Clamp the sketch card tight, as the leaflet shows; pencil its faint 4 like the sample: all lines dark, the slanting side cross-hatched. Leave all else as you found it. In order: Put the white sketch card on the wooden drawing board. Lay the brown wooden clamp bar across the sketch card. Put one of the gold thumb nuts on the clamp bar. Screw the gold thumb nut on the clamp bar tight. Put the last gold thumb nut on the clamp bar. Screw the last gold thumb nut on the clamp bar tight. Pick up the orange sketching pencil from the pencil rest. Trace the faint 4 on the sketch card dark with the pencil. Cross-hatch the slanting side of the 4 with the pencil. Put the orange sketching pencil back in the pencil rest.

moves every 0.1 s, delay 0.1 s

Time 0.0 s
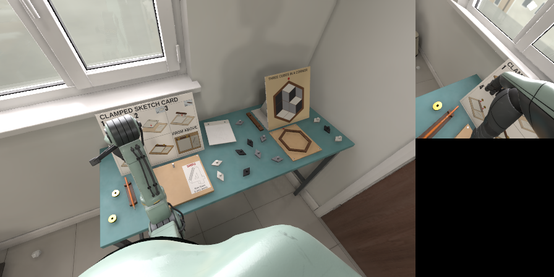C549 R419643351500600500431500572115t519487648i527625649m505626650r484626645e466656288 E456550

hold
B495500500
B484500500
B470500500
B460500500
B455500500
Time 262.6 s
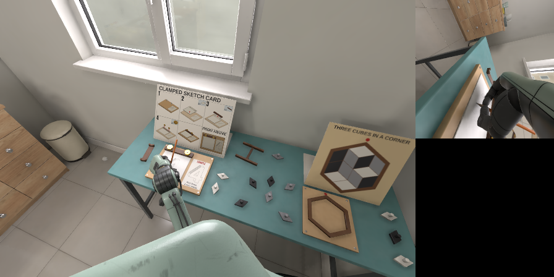C548 R454681368532577555414500550000t523545629i525563631m508554576r487552568e501668255 E568548

hold
hold
hold
R501501501
R501501503
R502501505
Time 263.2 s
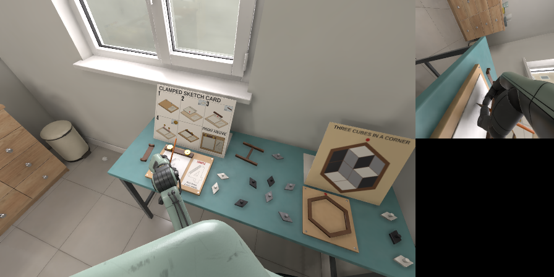C548 R453681369532577555414500550000t523545629i525563631m508554576r487552568e500668256 E568548

R503501506
R503501506
R502501504
hold
hold
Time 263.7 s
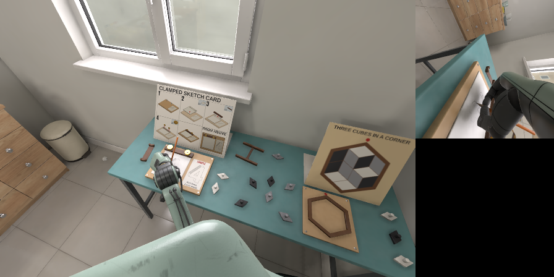C548 R454681372532577555414500550000t523545629i525563631m508554576r487552568e500668257 E568548

R500499500
R501497500
R502496498
R505497494
R509499488
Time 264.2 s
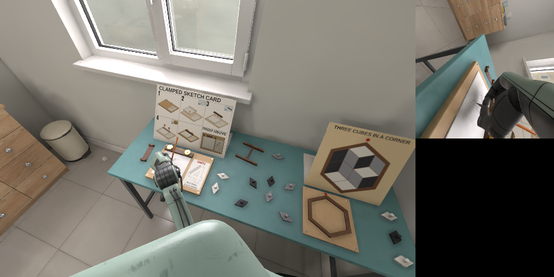C548 R454680371532577555414500550000t523545629i525563631m508554576r487552568e500668257 E568548

R511499485
R508500489
R504502494
R502504498
R501505500
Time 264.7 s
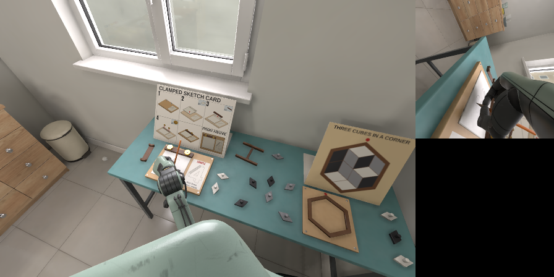C548 R458680366532577556414500550000t523545629i525563631m508554576r487552568e503669252 E568548

R500503500
R499502500
R497502501
R494502502
R493502502
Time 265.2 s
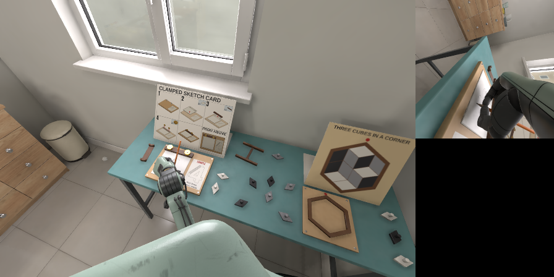C548 R458681366532577556414500550000t523545629i525563631m508554576r487552568e503669251 E568548

R493502502
R493502502
R494502502
R496502502
hold
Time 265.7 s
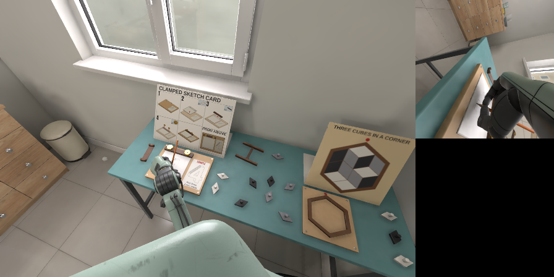C548 R455681367532577555414500550000t523545629i525563631m508554576r487552568e501668253 E568548

hold
R500502501
R501502503
R502502506
R502501507
